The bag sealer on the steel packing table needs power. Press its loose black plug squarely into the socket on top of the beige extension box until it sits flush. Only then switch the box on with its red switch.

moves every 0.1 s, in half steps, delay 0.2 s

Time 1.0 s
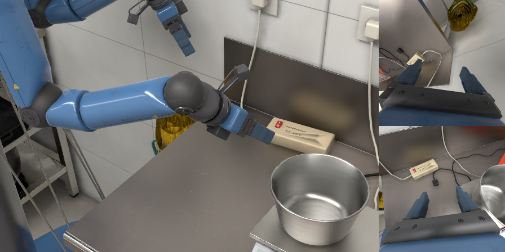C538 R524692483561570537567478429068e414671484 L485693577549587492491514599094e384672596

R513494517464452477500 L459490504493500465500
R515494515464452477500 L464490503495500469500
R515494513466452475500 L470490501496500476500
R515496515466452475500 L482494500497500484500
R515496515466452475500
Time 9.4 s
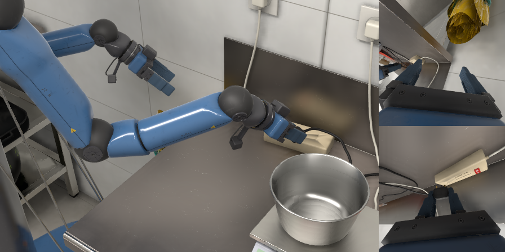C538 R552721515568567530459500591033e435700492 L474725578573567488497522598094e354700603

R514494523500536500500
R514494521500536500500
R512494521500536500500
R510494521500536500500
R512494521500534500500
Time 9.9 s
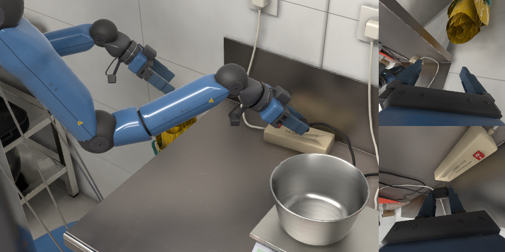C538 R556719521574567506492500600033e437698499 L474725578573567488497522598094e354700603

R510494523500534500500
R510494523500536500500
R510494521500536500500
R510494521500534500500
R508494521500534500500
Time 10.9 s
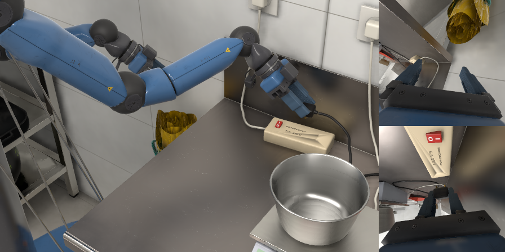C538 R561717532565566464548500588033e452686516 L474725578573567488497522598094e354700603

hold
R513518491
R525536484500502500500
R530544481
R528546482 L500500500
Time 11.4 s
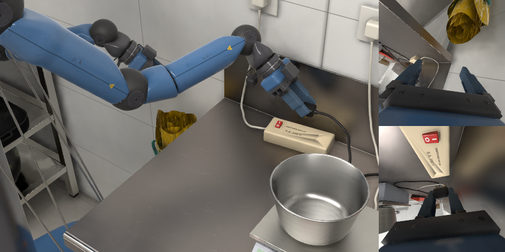C538 R562718532565567463549500587033e453685516 L474725578573567488497522598094e354700603

R517542487
R509534493
R502526498
R500520500
R498520500
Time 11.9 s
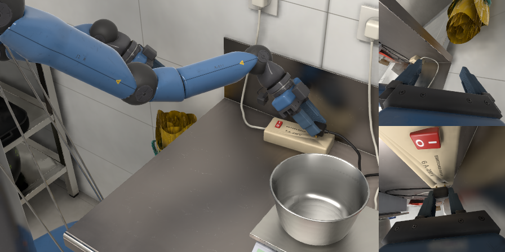C538 R568731528565567463550500587033e459680516 L474725578573567488497522598094e354700603

R500522500
R498528500
R498538500
R498548500502500504500
R498556498
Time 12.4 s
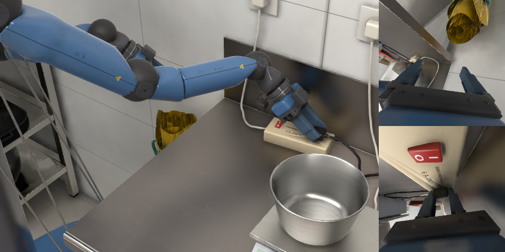C538 R568733528566565462550500587033e460679517 L473725578574566488497522598094e354700603

R498558498
R498556498
R498544498
R498530498501500508500
R498514500501500506500
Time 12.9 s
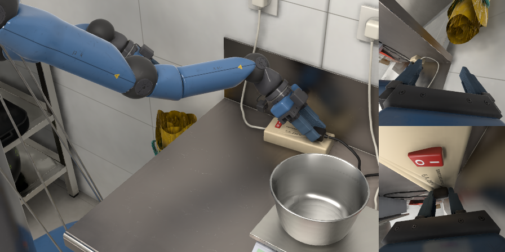C538 R568733528567563462550499587033e460678517 L473725578574566488497522598094e354700603

R498502500502500502500
R500494502
R500490502
R500490500500500502500
hold
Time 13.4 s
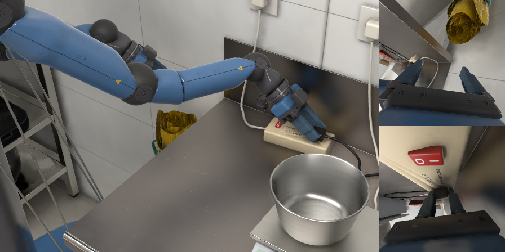C538 R568733528566565462550500587033e458681516 L474725578573567488497522598094e354701603

R498496500500500500500 L500500500
hold
hold
hold
R498502500
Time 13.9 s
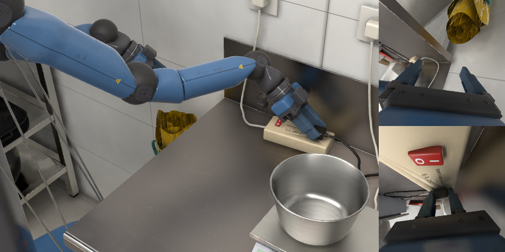C538 R568732528566565462550500587033e458681516 L474725578573567488497522598094e354700603

R498506500 L498500500
hold
hold
hold
R500500500500500500519
hold
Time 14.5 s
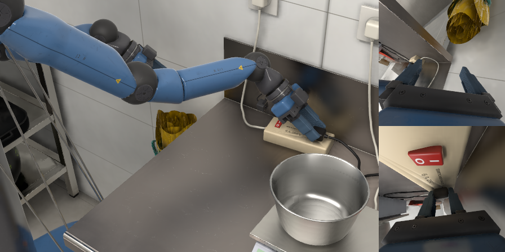C538 R568733528566564462550500587033e458681516 L474725578573567488497522598094e354700603

R498500500
hold
hold
hold
R494486503
R483462509
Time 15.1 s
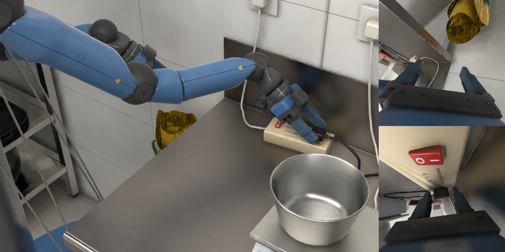C538 R568733528566564462550500587052e458681516 L474725578573567488497522598094e354700603

R465450513
R444456519
R430472524
R421492525
R428514524
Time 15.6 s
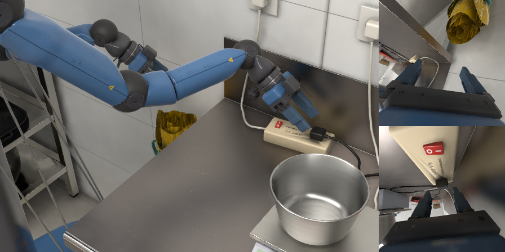C538 R559724532566565462549500587052e448689515 L474725578573567488497522598094e354700603

R444534519
R465540511
R484534503
R496528502
R500526502
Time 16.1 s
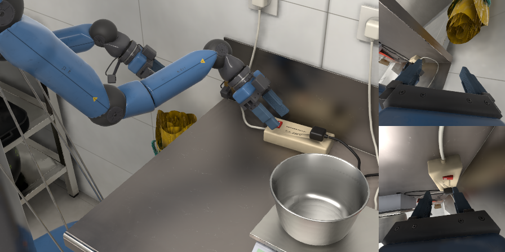C538 R544730536566564462550500587052e438695514 L474725578573567488497522598094e354700603

R500524500
R498526498
R496528496
hold
R497516492
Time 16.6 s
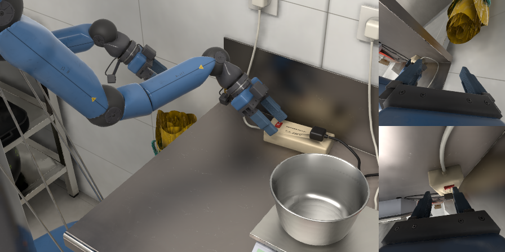C538 R544733538568563463549498587052e438695514 L474725578574567488497522598094e354700603

R499496490
R499476490 L504500500
R500458496
R498462500 L498498500
R498480502
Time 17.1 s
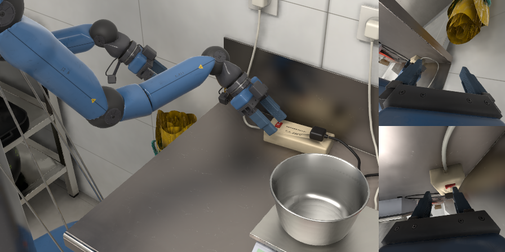C538 R544731536567564462550499587052e438695514 L474726578573567488497522598094e354701603

hold
hold
hold
hold
hold
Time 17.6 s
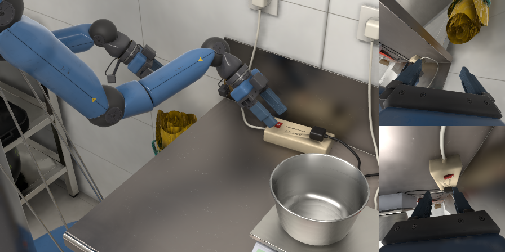C538 R543726537566565462550500587052e438695514 L474725578573567488497522598094e354700603

R500498498
hold
hold
hold
R484478499500500500540
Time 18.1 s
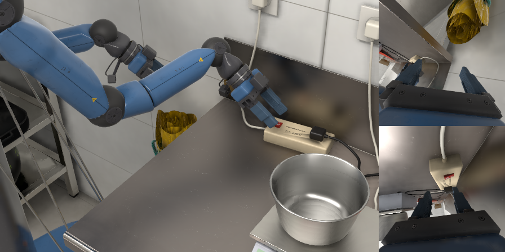C538 R544726536566565462550500587052e439695514 L474725578573567488497522598094e354700603

R464454497500500500540
R450440498500500500540
R444432495500500500540
R444430495500500500540
R448434495500500500531
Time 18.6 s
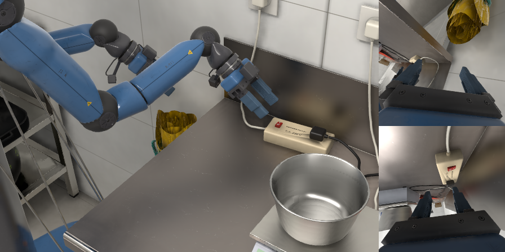C538 R534714536567565463549499587063e433698512 L474725578573567488497522598094e354700603

R456446494498502502500
R468458497
R482478498
R494494499500500500500
hold
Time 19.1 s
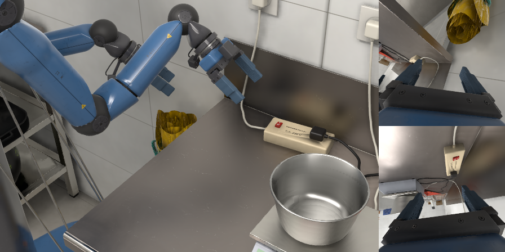C538 R524701535566565462550500587094e430699512 L474725578573567488497522598094e354700603

hold
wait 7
R498498502
hold
R500500500
hold
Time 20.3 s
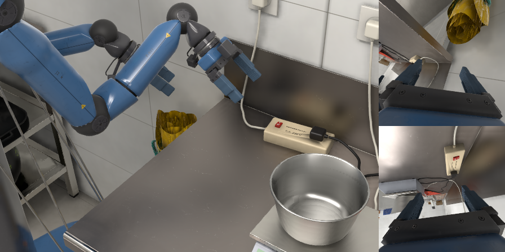C538 R523701535566565462550500587094e429699512 L474725578573567488497522598094e354700603

hold
hold
hold
hold
hold
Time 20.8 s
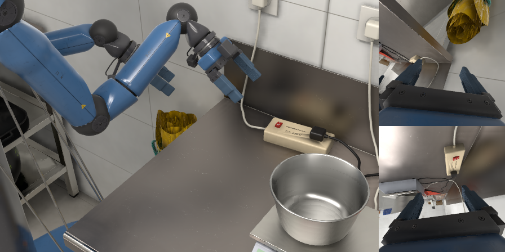C538 R524701535566565462550500587094e429699512 L474725578573567488497522598094e354700603

hold
hold
hold
hold
hold
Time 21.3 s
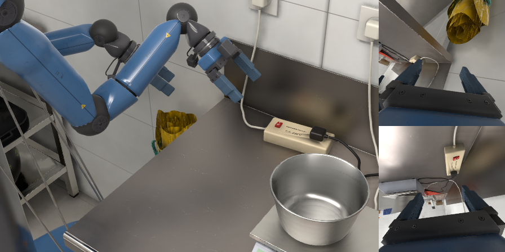C538 R524701535566565462550500587094e429699512 L474725578573567488497522598094e354700603

done
